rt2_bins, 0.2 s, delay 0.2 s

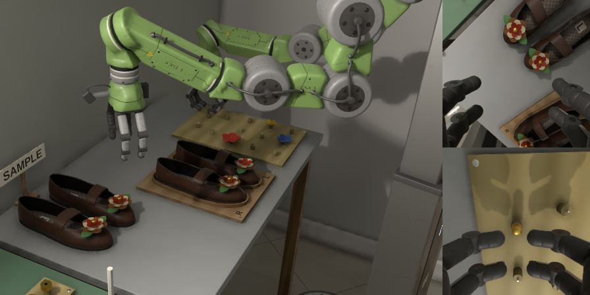R 621 -105 34, 0 0 -100, -99 -17 0, 21, tips 18 -18 130, 18 19 131, -18 18 131, -18 -18 131. L 429 479 240, 0 0 -100, 85 -52 0, 77, tips 18 47 147, 18 -47 147, -18 -47 147, -18 47 147. Base. Camera -336 1298 883, 46 -73 -50, -82 -56 6

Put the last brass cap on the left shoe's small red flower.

0 128 128 121 128 128 128 215 128 129 128 128 127 128 128 127 128 128 129 128 128 128 128 128 128 128 97 128 128 128 128 128 128 128 128 128 128 128 128 128 128 128
